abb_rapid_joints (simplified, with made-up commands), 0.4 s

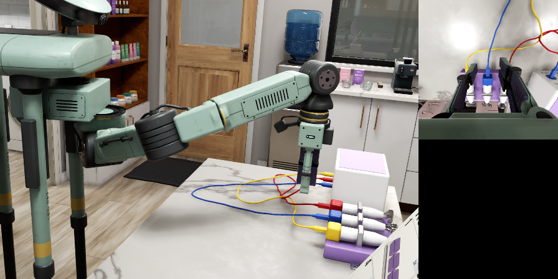R joints 58 109 -75 74 -75 109 -146, 760 -180 993, 0 0 -100, 23 97 0, 45. Torso joints 566. Base. Camera 563 -1157 1375, -3 96 -29, 100 5 5
MoveAbsJ [58.2,109.1,-74.7,73.9,-74.9,109.1,-145.9], v10, fine, tool0;
g_MoveTo 44.7;
Set_torso [565.6];
Set_base [0.0,0.0,0.0];

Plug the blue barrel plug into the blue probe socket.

MoveAbsJ [68.0,111.2,-66.9,88.7,-67.4,111.9,-137.3], v300, fine, tool0;
g_MoveTo 61.4;
